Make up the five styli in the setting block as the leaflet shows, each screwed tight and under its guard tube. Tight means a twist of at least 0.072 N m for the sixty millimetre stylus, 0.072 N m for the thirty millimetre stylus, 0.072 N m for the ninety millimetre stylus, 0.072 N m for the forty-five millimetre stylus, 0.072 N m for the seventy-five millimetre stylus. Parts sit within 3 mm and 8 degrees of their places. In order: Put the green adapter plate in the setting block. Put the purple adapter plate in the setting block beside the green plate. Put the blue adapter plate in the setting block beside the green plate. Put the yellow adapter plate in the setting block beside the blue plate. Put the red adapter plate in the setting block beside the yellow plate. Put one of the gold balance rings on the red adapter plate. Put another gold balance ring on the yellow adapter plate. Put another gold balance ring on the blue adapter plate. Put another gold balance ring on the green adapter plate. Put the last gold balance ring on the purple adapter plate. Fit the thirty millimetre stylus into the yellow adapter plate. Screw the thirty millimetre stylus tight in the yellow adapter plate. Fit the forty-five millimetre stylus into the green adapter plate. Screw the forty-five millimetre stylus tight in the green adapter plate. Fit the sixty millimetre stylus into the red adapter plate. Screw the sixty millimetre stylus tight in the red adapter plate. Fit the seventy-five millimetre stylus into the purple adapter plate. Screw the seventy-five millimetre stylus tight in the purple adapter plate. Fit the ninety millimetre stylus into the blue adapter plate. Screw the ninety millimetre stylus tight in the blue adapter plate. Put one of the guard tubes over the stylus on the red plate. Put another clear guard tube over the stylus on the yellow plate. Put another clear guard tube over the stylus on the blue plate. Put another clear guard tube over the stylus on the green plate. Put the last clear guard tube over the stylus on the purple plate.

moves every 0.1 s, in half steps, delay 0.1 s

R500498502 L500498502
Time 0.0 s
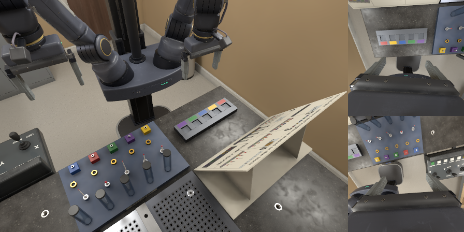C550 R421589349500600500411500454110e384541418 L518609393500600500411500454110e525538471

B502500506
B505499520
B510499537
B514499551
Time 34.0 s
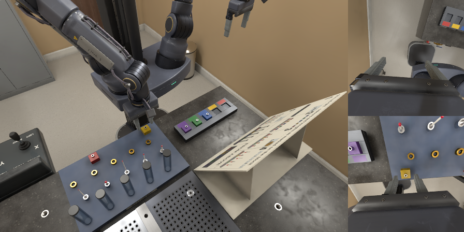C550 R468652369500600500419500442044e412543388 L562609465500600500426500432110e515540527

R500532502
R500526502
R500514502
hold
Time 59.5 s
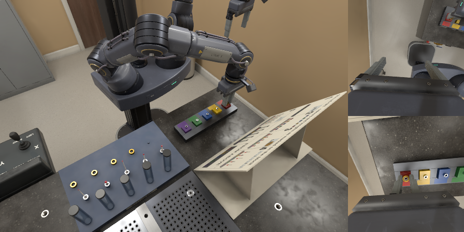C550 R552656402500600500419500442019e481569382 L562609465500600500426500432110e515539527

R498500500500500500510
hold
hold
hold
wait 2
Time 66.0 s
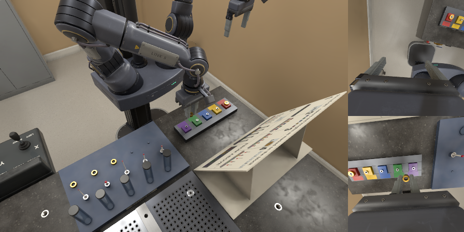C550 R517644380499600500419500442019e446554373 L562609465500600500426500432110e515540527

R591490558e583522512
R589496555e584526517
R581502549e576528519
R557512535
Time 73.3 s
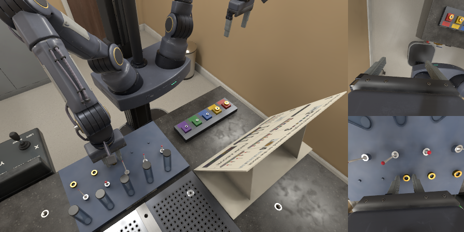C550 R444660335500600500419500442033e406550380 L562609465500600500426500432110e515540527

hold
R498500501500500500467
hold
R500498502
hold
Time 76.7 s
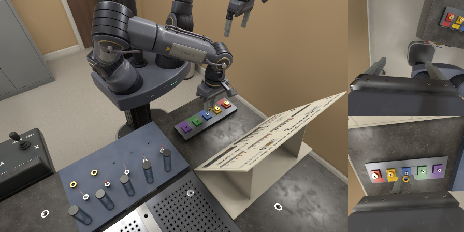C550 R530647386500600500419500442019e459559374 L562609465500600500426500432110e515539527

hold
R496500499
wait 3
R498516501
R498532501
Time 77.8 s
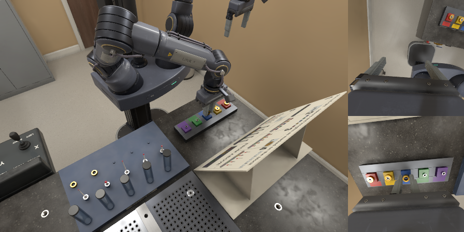C550 R530654386500600500419500442019e461561373 L562609465500600500426500432110e515539527

hold
hold
R498500501500500500510
hold
hold
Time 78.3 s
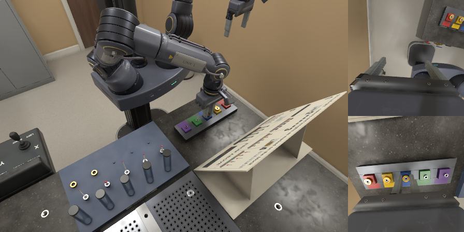C550 R530656386500600500419500442019e462562372 L562609465500600500426500432110e515539527

hold
R498496500
R496478499
R491458496500500498504
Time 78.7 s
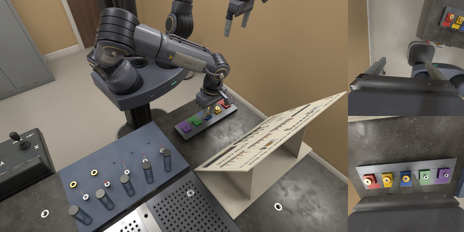C550 R530655386499600500419500442029e461561373 L562609465500600500426500432110e515539527

R467448482
R439452464e429472495
R419468453e418474492
R409486444e415476495
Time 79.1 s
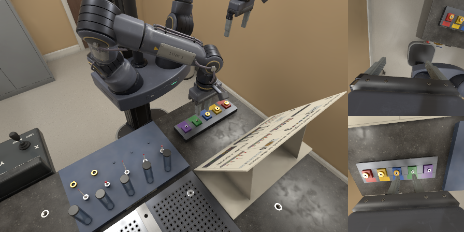C550 R518645379501600500419501442033e446555372 L562609465500600500426500432110e515539527

R407498444e419480503
R407502444500500502500e422482507
R408504446e427484513
R407504444e430484518
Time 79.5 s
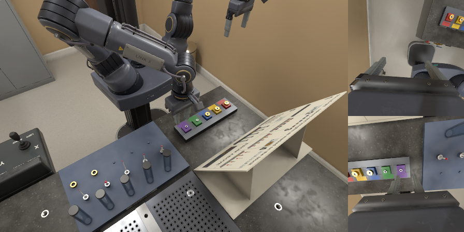C550 R498645367500600500419500442033e429550374 L562609465500600500426500432110e515540527

R406504446e435486521
R406504446
R409504444
R409504444
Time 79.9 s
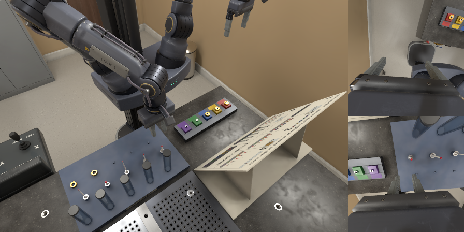C550 R478647354500600500419500442033e415547380 L562609465500600500426500432110e515540527

R407504444
R406504446
R407504444
R409504444
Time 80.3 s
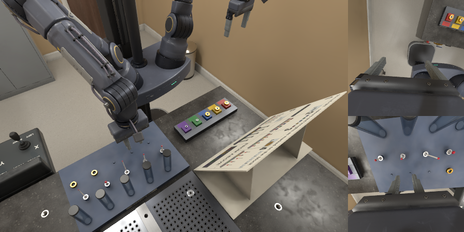C550 R457648342500600500419500442033e408546385 L562609465500600500426500432110e515539527

R407504444
R408506446
R412512449
R419516453e477516486
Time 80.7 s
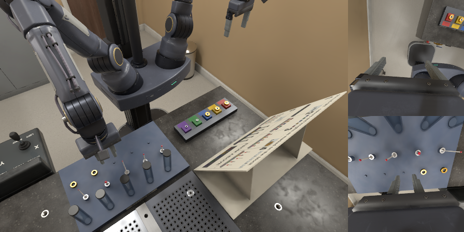C550 R437650330500600500419500442033e404547385 L562609465500600500426500432110e515539527

R442522467
R469526484
R487518493
R498506500
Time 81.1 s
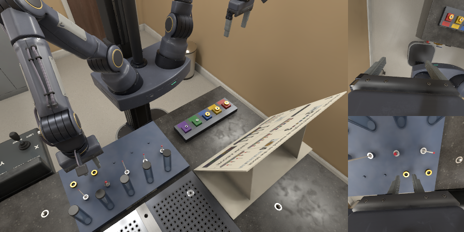C550 R429655325500600500419500442033e401550382 L562609465500600500426500432110e515539527

R500500502
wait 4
R501498502
hold
hold
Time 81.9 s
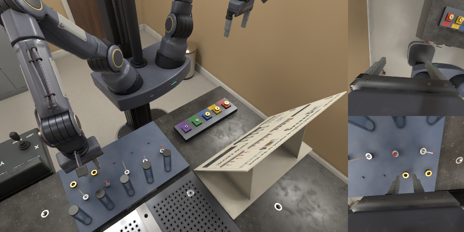C550 R429655325500600500419500442033e401550382 L562609465500600500426500432110e515539527

hold
R501512502
R501522504
R500526502
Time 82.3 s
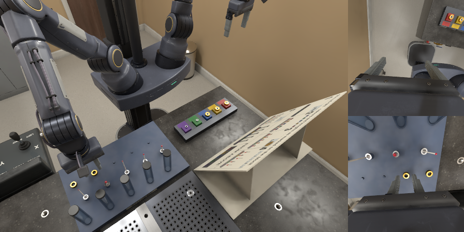C550 R429657325500600500419500442033e401551380 L562609465500600500426500432110e515539527

R500520502
R500510502
hold
hold
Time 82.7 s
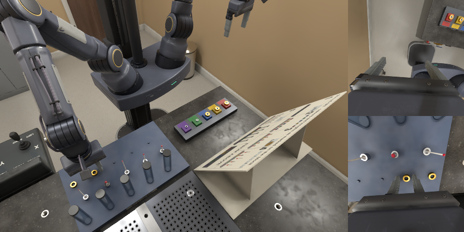C550 R429660325500600500419500442033e401552379 L562609465500600500426500432110e515539527

R500500502500500500467
hold
hold
hold
hold
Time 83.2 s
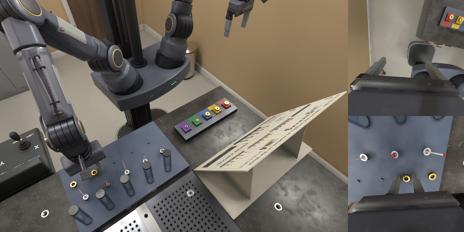C550 R429661325500600500419500442020e401552379 L562609465500600500426500432110e515539527

hold
R500494502
R501478502
R507460506
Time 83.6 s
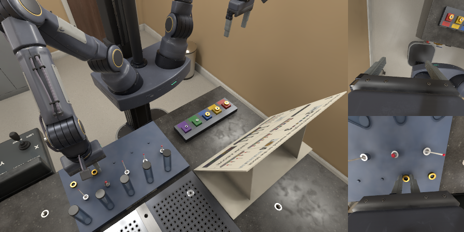C550 R429659325500600500419500442019e401551379 L562609465500600500426500432110e515539527

R534454521
R562458540
R578470550
R587480555
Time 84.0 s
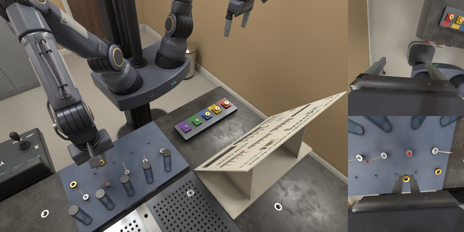C550 R441650332500600500419500442019e405547385 L562609465500600500426500432110e515539527

R589486555
R589488555
R589490557e520502486
R591490558e523506483
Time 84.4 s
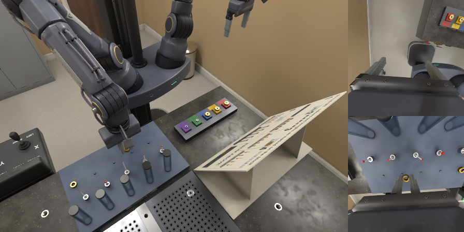C550 R461648344499600500419499442019e409546383 L562609465500600500426500432110e515539527

R589488555e530506481
R589488555e536508478
R589490555e541508475
R587490555e547510475
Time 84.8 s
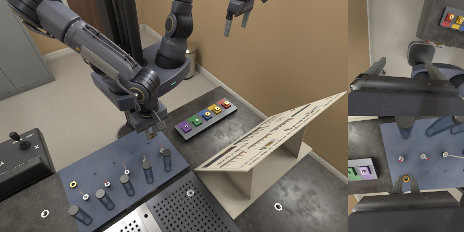C550 R481646356499600500419499442019e418548378 L562609465500600500426500432110e515540527

R589488555e555512477
R587488555e561514480
R589490557e566514483
R587492557e569516486
